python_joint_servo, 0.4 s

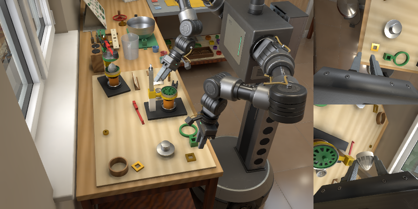R joints 126 -11 -121 119 -51 -28 -99, 507 62 244, 65 27 -71, 45 62 64, 46. L joints 121 69 -125 132 -74 -5 -30, 403 420 164, 17 0 -98, 0 -100 0, 26. Torso joints 719. Base. Camera 701 1213 1046, -12 -76 -63, -99 17 -2
right.servo_j([2.203, -0.195, -2.120, 2.068, -0.897, -0.489, -1.720])
right.gripper.move(0.046)
left.servo_j([2.106, 1.202, -2.179, 2.306, -1.284, -0.084, -0.523])
left.gripper.move(0.026)
torso.move(0.719)
base.move(0.000, 0.000, 0.000)

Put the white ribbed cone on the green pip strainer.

right.servo_j([2.162, -0.190, -2.112, 2.137, -0.935, -0.572, -2.029])
right.gripper.move(0.045)
left.servo_j([2.104, 1.202, -2.180, 2.306, -1.283, -0.086, -0.523])
